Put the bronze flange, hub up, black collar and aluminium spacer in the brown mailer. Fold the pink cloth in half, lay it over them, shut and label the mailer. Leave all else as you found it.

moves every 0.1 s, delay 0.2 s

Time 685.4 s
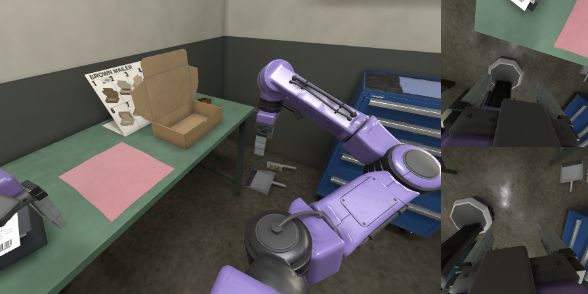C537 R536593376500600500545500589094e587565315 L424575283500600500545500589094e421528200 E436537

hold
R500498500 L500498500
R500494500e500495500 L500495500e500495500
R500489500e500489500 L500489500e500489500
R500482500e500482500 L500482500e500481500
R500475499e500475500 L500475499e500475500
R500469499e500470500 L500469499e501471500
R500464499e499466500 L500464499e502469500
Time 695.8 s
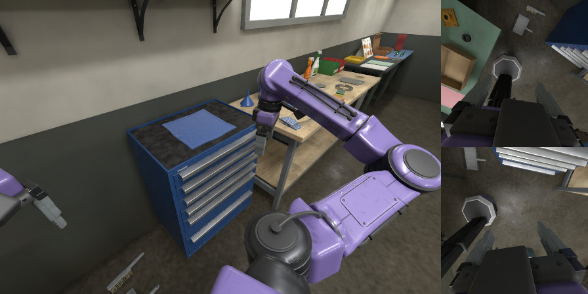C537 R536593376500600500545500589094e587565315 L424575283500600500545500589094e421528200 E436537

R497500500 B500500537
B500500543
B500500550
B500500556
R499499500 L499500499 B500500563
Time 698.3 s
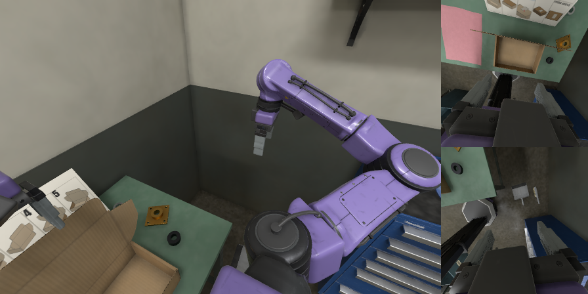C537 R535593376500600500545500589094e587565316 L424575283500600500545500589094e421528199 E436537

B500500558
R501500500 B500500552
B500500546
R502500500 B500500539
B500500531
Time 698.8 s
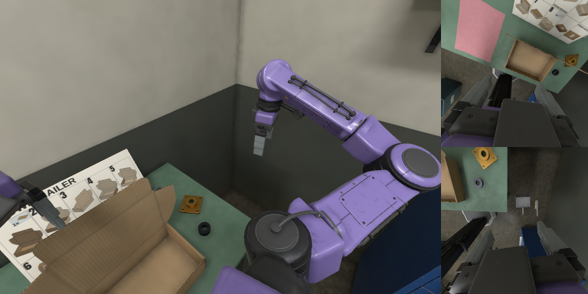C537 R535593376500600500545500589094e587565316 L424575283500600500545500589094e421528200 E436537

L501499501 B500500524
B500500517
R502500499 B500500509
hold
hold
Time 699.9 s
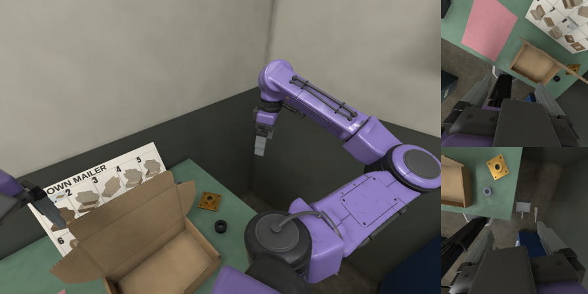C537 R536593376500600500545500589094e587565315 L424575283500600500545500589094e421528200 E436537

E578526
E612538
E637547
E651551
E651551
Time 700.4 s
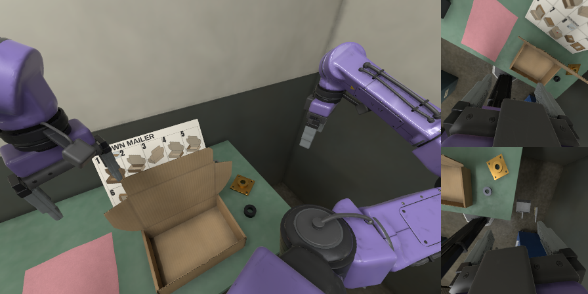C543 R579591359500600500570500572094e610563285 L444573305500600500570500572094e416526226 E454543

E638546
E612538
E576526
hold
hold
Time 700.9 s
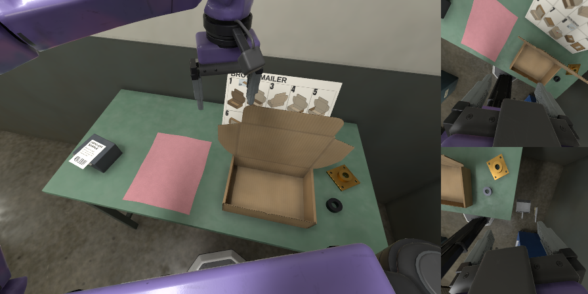C556 R644586280500600500600500510094e620558204 L506568326500600500600500510094e434521284 E494556

hold
hold
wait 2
R499502501 L498502501500499500500
R498514508 L490512504500495500500
R495529517 L480524509500491500500
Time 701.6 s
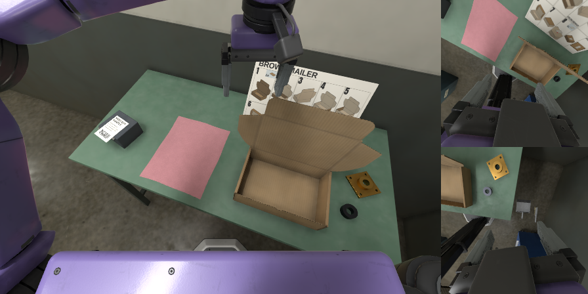C558 R648585266500600500600500500094e617557193 L516568325500600500600500500094e440520290 E500558

R493545527 L469538515500486500500
R490555535 L462548519500483500500
R489561539 L457554521500480500500
R489564541 L455555521500479500500
R489565541 L454555521500479500500
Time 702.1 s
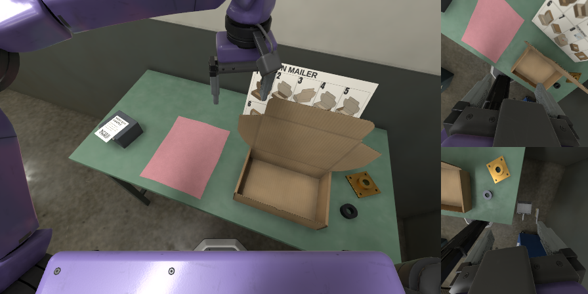C558 R647596272500600500600500500094e620562196 L508577329500600500599500512094e432524293 E500558

R488565541501500500486 L454555521500479500500
R488564541 L454555521500480500500
R488564542 L453555522500480500460
R488564542 L453555522500480500460
R489564542 L453555523500480500461
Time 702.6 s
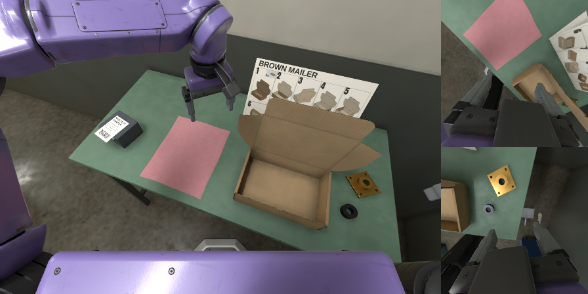C558 R643620288499600500600501500080e626570206 L492597337500600500592500538094e418532297 E500558

R489564542 L453555522500480500500
R489563541 L453554523500479500500
R490559537501499499500 L453554523500479500500
R491554532 L453555523500479500500
R493547524 L453555522500480500500
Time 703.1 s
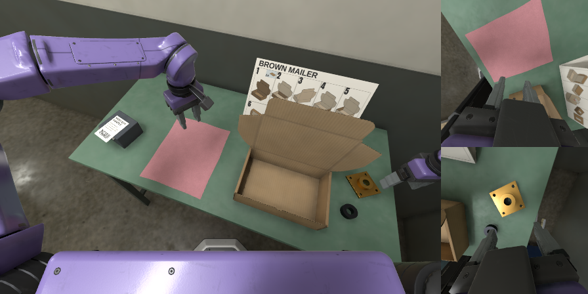C558 R638645303499600500600501500080e632572222 L474618345500600500579500561040e408542298 E500558

R495540518 L454556522500479500500
R497527510 L456556521500479501500
R499515505 L458556520501479501500
L464553517501481501500
L469549515501482500500
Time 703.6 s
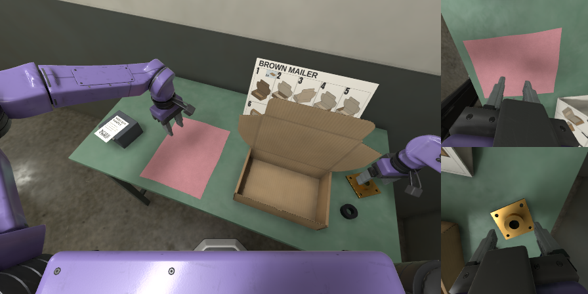C558 R636662313500600500600500501080e634573236 L457639354500600499560500580040e402553298 E500558

L476543512501485500500
R500500500 L482537509501487500500
L489525506
L494514503500495500500
hold
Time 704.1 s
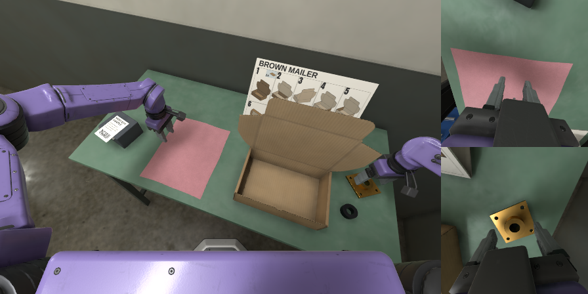C558 R636664313500600500600500500080e634573237 L445657360500600500540500592040e401563300 E500558

hold
hold
hold
hold
R500508501
R501515501499500500500
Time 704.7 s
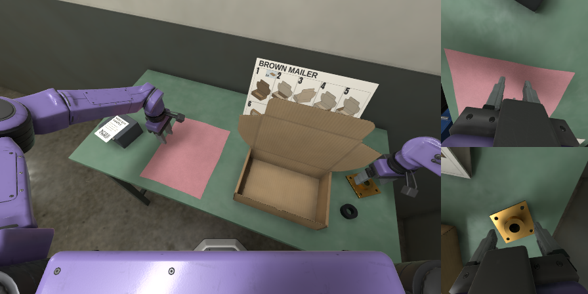C558 R636664313500600500600500500080e634573237 L444661360500600500536500593040e401566300 E500558

R501519500
R501517500
R500511500
hold
hold
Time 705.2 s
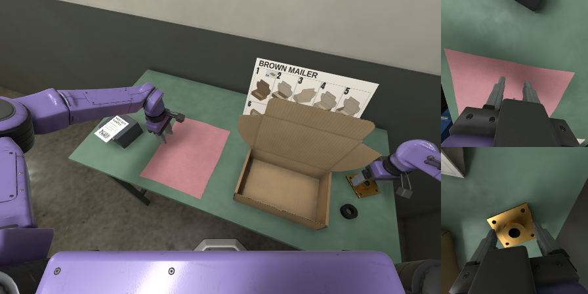C558 R636669314500600499600500500080e634574240 L444661360500600500536500593040e401566300 E500558

R500500500500500500460
R500500500500500500460
R500500500500500500460
R501500500500500500460
R500498500500500500490
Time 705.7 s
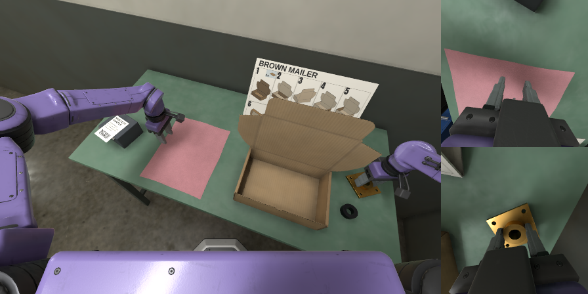C558 R636670314500600499600500500046e634574241 L444661360500600500536500593040e401566300 E500558

R500487500500500500490
R500473500500500500490
R500460501
R499455500
R499462500
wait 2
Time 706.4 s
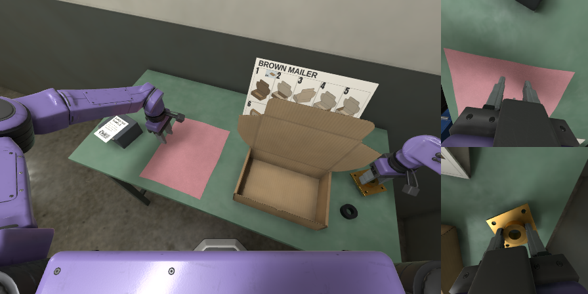C558 R636662313500600499600500500047e633573236 L444661360500600500536500593040e401566300 E500558

hold
hold
hold
hold
hold
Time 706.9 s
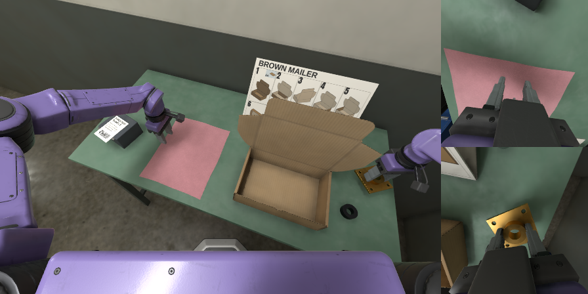C558 R636656313500600499600500500047e633573235 L444661360500600500536500593040e401566300 E500558

R498497500
hold
R498496500
hold
hold
hold
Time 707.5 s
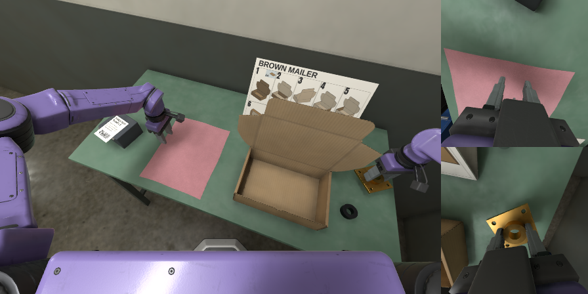C558 R635656314500600499600500500047e633573235 L444661360500600500536500593040e401566300 E500558

hold
R497489485500505500500
R494480470501510500500
R489470453501516500500
R482465444501520500500
R470464444500524500500
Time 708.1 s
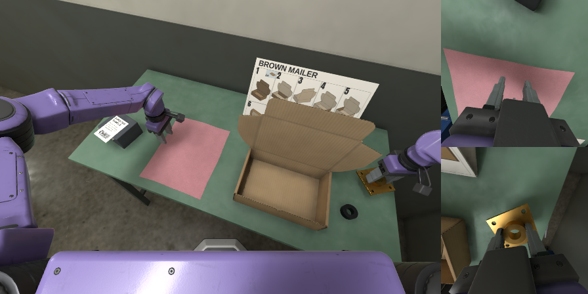C559 R635653309500600500600500495047e633573231 L443661360500600499536501593040e401566300 E500558

R457467451500525500500
R443476468499524500500
R433485486499521500500
R426493503499517500500
R424499514500513501500
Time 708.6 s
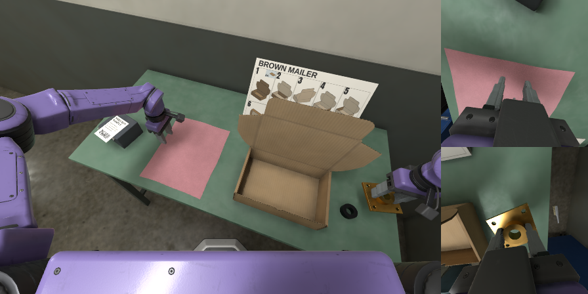C558 R622642292500600501594500466046e628572210 L444661360500600500536500593040e401566301 E500558

R424502520500509501500
R424503522500507501500
R424503522500505500500
R423502521500505500500
R424502521
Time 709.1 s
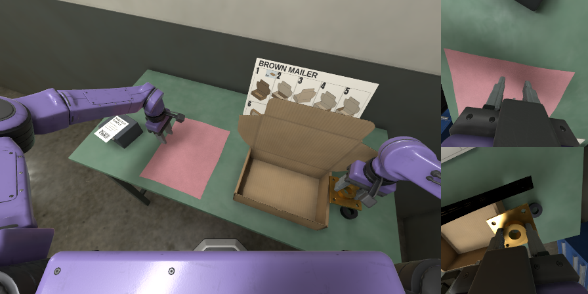C558 R594642298500600500587500451046e632571222 L444661360500600500536500593040e401566300 E500558

R425501519501503501500
R431500517501502501500
R439499515501502501500
R448498512
R458498509500501500500
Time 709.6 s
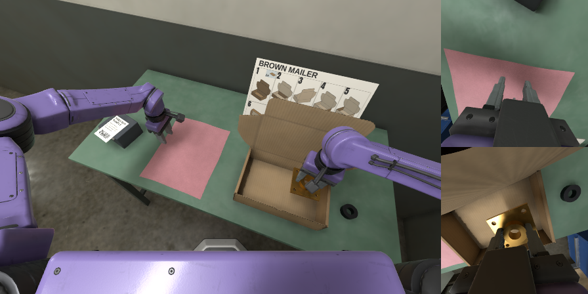C558 R567644305500600500585500447046e632573251 L444661360500600500536500593040e401566300 E500558

R471498506500501500500
hold
R493498501
hold
hold
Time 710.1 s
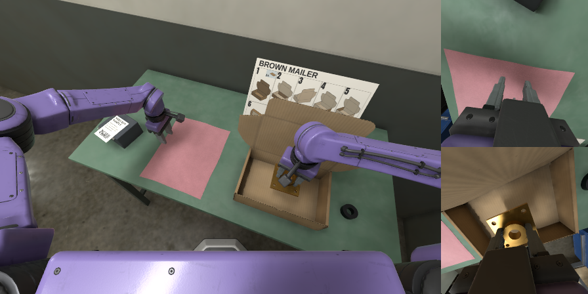C559 R554644308500600500584500446046e627574269 L444661360500600500536500593040e401566300 E500558

hold
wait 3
R501498499
hold
hold
R500498500
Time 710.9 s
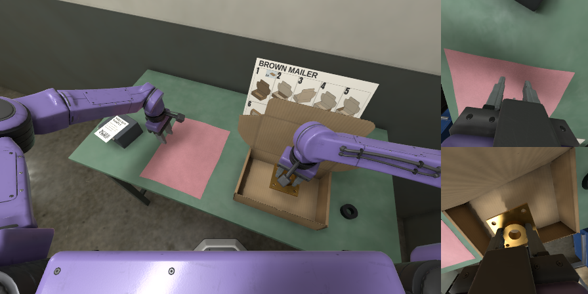C558 R553644308500600500584500446046e626574269 L444661360500600500536500593040e401566300 E500558

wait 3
R501516499e500509499
R503535499499499500500
R503552498
R503557499
R501551498
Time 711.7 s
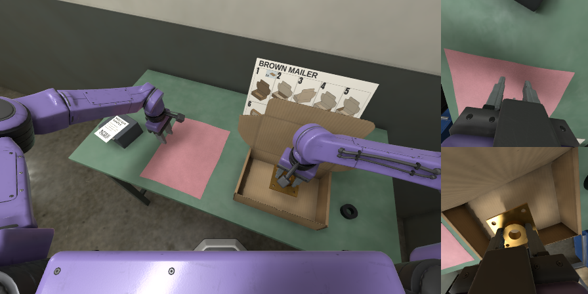C558 R554648309500600500584500446046e626576269 L444661360500600500536500593040e401566300 E500558

R500541499
R500527499
R500517499501500500516
R500508499
hold
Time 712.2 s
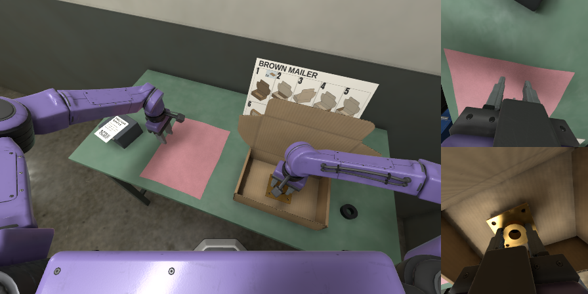C558 R554666308500600499585499447046e624582272 L444661360500600500536500593040e401566300 E500558

R500502499
hold
hold
hold
R500488500
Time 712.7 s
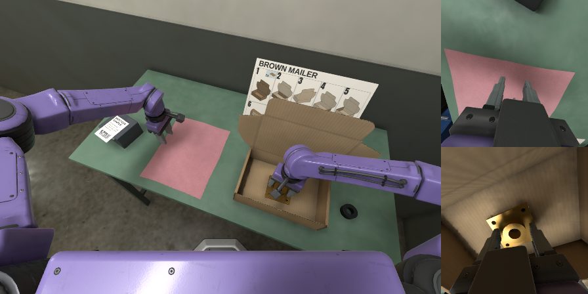C558 R554669308500600500585500447062e624583272 L444661360500600500536500593040e401566300 E500558

R500475500e505493494
R500455500e508487490
R503443499
R517442495
R535450491
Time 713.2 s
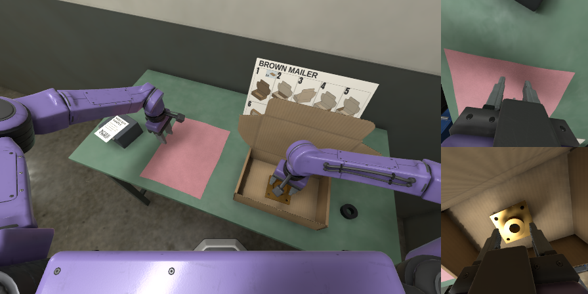C558 R555661308500600500584500446062e625581271 L444661360500600500536500593040e401566300 E500558

R551462486499499500500
R561472483
R566481480
R568488479499499500520
R569495478
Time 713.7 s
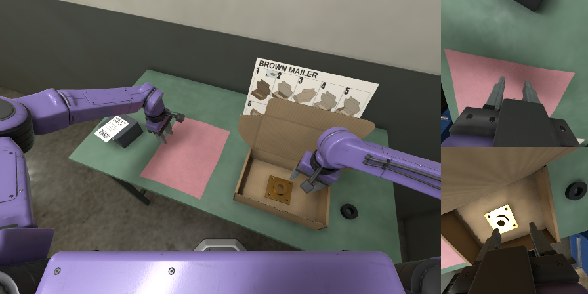C558 R569644305500600500585500447062e632574254 L444661360500600500536500593040e401566300 E500558

R569501477e497494428
R568508477500499499500e492493435
R567515476
R562524476500499499500
R555532477
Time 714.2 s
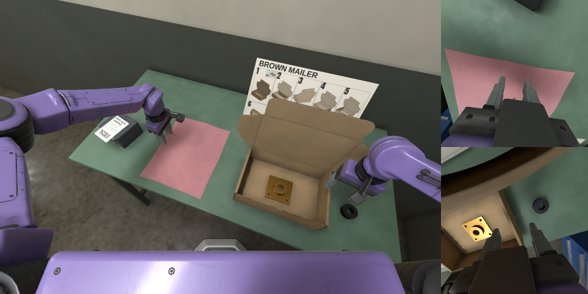C558 R594644297499600500586501448062e633572226 L444661360500600500536500593040e401566300 E500558

R540539480500499500500
R527543484500498500500
R514542490
R506537494
R502526497500499499500
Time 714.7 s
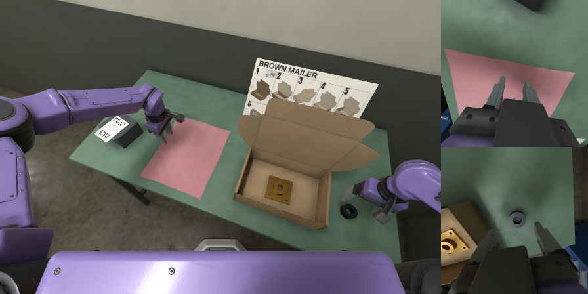C558 R612657289499600500586501449082e629571213 L444661360500600500536500593040e401566301 E500558

hold
hold
hold
hold
R499508501
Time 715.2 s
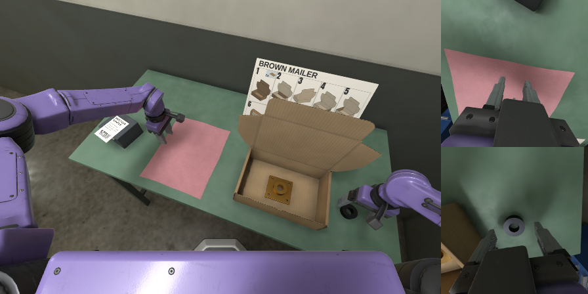C558 R613665288500600500587500451082e630571215 L444661360500600500536500593040e401566300 E500558

R500516502500501500500
R500521502
R500519501
R500513500
hold
hold
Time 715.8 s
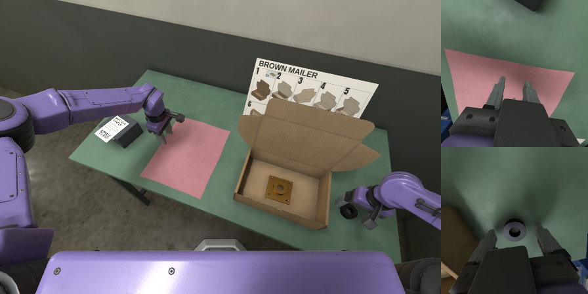C558 R613670288500600500587500450082e631572219 L444661360500600500536500593040e401566300 E500558

R500500500500500500460
R500500500500500500460
R500500500500500500460
R500500500500500500490
R500498500500500500490
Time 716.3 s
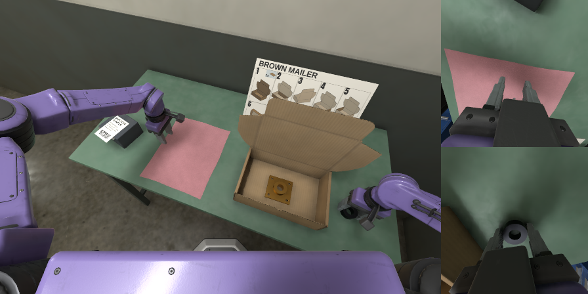C558 R613671288500600500587500450049e632572220 L444661360500600500536500593040e401566300 E500558

R500487500500500500490
R500473500
R500461500
R499457500
R500467500
hold
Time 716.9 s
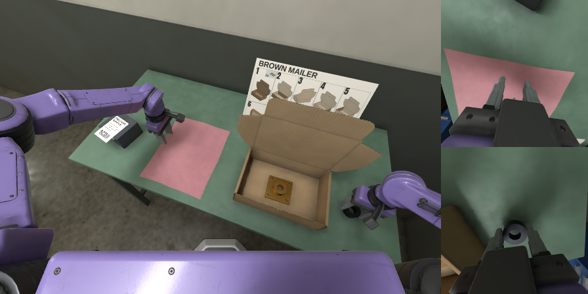C558 R612666288500600500587500450049e630572216 L444661360500600500536500593040e401566300 E500558

hold
hold
hold
hold
R498486503500493500500
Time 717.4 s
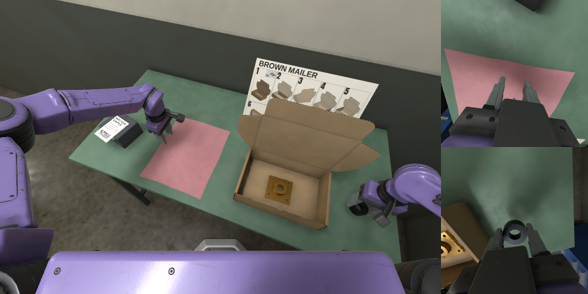C558 R613658288500600500587500450049e629571213 L444661360500600500536500593040e401566300 E500558

R495474506500485500500
R487467509500476500500
R478469510500470500500
R470476510500466500500
R464482510500464500500
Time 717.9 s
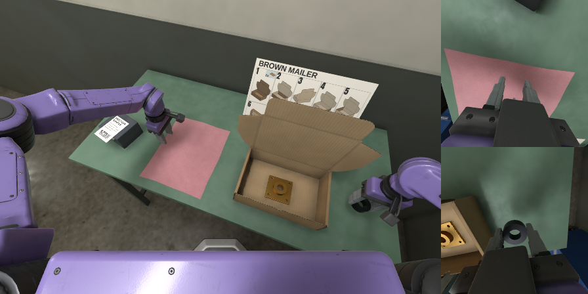C558 R611651290500600500593500463049e629571212 L444661360500600500536500593040e401566300 E500558

R462488509500464500500
R460492509500464500500
R461495509500464500500
R461496509500464500500
R462498509500464500500
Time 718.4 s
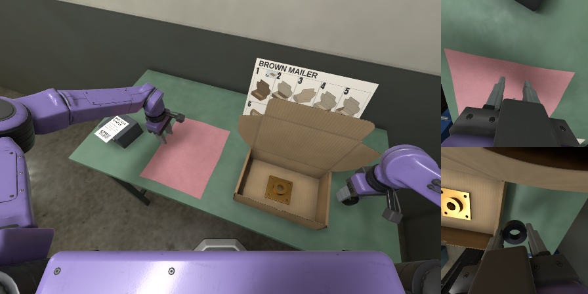C558 R598645294500600500600500509049e631571218 L444661360500600500536500593040e401566300 E500558

R463499509500464500500
R465500510500465500500
R467500510501466500500
R471500510501469500500
R475500509501472501500
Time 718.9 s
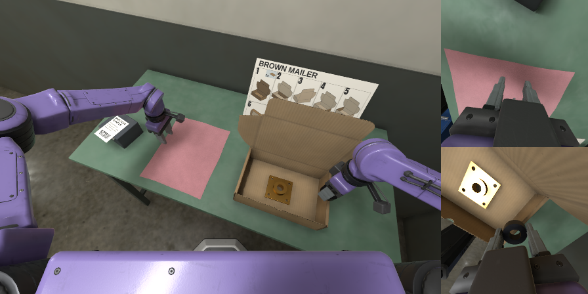C558 R584645298501600500585500553049e633572231 L444661360500600500536500593040e401566300 E500558

R479500507500476500500
R483500506500480500500
R489500504500487500500
hold
hold
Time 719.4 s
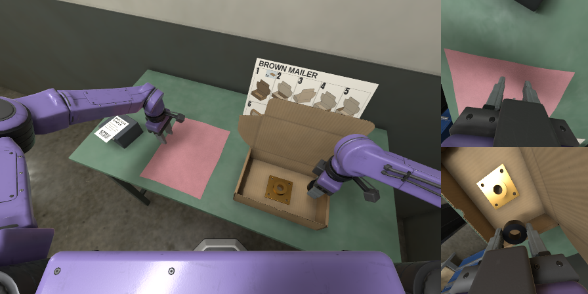C558 R575645301500600500562499578049e634573242 L444661360500600500536500593040e401566300 E500558

R499499500500499500500
hold
hold
R500518501
R501538503
R501555502
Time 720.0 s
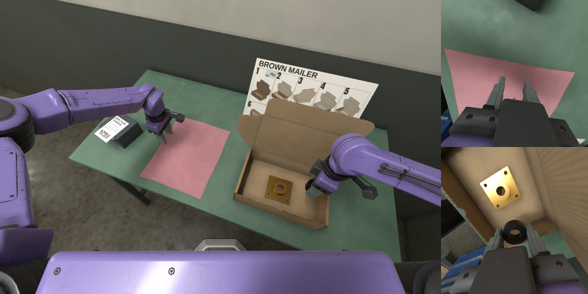C558 R574645301500600500559499581049e633573244 L444661360500600500536500593040e401566300 E500558

R501561502
R501554500500499501500
R500544499
R500529499
R500517499500500500515
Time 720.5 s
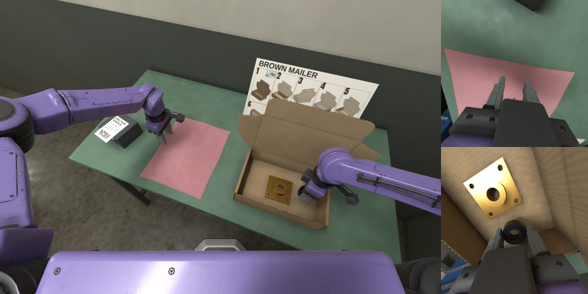C558 R574665302500600500558500581049e632576251 L444661360500600500536500593040e401566300 E500558

R500508500
hold
hold
hold
hold
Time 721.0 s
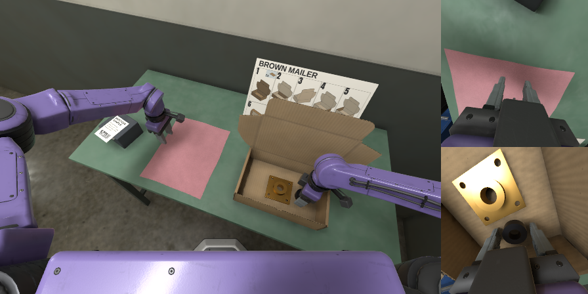C558 R574671302500600500558500581064e632577254 L444661360500600500536500593040e401566300 E500558

R500488499
R500475500
R500455500
R503443499
R517442493501500501500
R534450485501499502500
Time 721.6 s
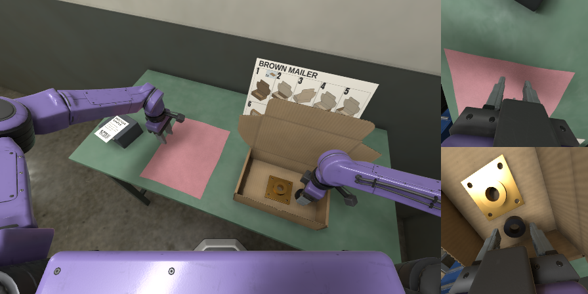C558 R574663302500600500558500581064e632576252 L444661360500600500536500593040e401566300 E500558

R549459479501498503500e500492421
R557465476501498503500e493493416 Le501499500
R561469476502498503500
R564472478502498503500
R567476484502497504500
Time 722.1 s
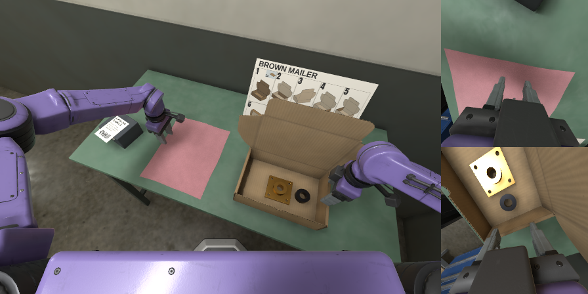C558 R588645297497600502557500582064e633573229 L444661360500600500536500593040e401566301 E500558

R568482491503497505500
R566491507503497506500
R562501523503497505510
R552509540503497505500
R542515553503497504500
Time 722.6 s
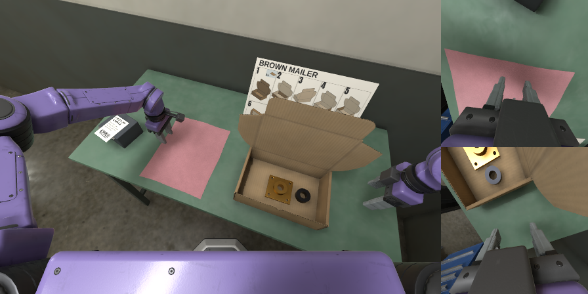C558 R613637293490599505554501584064e627572207 L444660360500600500536500593040e401565301 E500558

R532519561
R525521566502499502500
R521522568502499501500
R519522569502499501500
R518523569
